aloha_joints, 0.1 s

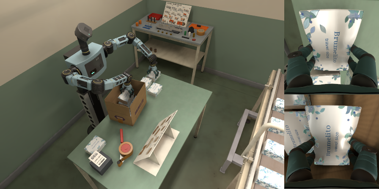R joints 91 -1 -109 86 -80 73 76, 360 79 119, -14 -2 -99, -98 -14 14, 71, tips 18 -42 131, 19 46 131, -19 46 131, -19 -45 131. L joints 80 83 -111 90 -92 59 8, 391 502 44, 0 0 -100, 100 1 0, 73, tips 18 44 131, 19 -45 132, -19 -45 132, -19 45 132. Torso joints 803. Base. Camera 1196 -818 1338, -41 56 -72, 84 54 -6
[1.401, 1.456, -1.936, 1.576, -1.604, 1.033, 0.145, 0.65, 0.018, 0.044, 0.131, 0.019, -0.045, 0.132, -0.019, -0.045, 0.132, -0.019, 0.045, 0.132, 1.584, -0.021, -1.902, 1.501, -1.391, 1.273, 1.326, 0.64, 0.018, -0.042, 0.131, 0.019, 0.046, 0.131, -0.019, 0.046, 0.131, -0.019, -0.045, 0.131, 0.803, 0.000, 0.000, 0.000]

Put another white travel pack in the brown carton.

[1.400, 1.455, -1.937, 1.574, -1.603, 1.032, 0.145, 0.45, 0.018, 0.034, 0.131, 0.019, -0.030, 0.131, -0.019, -0.030, 0.131, -0.019, 0.030, 0.131, 1.569, -0.028, -1.913, 1.479, -1.402, 1.261, 1.315, 0.88, 0.018, -0.060, 0.131, 0.019, 0.060, 0.131, -0.019, 0.059, 0.131, -0.019, -0.059, 0.131, 0.803, 0.000, 0.000, 0.000]
